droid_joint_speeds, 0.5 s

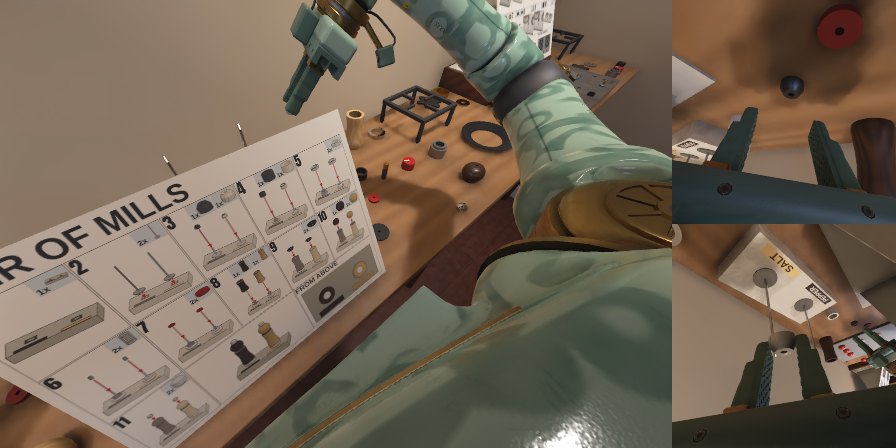R joints 86 61 -48 108 138 -103 15, 497 -237 241, 25 55 -80, -91 42 1, 23. L joints 87 77 -89 125 96 -53 13, 473 247 55, 40 -47 -79, 76 65 0, 49. Torso joints 282. Base. Head -39 53. Camera 146 -46 429, 47 -38 -80, -63 -78 0

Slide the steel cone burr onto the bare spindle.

[0.14, -0.56, -0.15, -0.43, -0.19, -0.06, -0.04, 1.00, -0.07, 0.14, -0.03, 0.12, -0.24, 0.07, 0.24, 0.56, 0.000, 0.000, 0.000, 0.000, 0.00, 0.00]
